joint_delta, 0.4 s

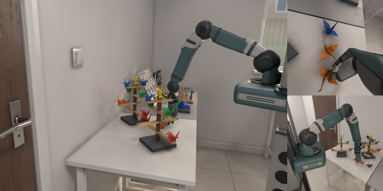R joints -11 58 102 20 115, 538 114 29, 15 58 -80, -19 -77 -60, 6, tips 15 32 125, 15 62 126, 6 44 74. Torso joints 715. Base. Camera -158 1197 506, 61 -76 -23, -77 -64 3

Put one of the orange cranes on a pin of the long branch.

R500500500500500494t500508500i501491500m500500500 B500500500
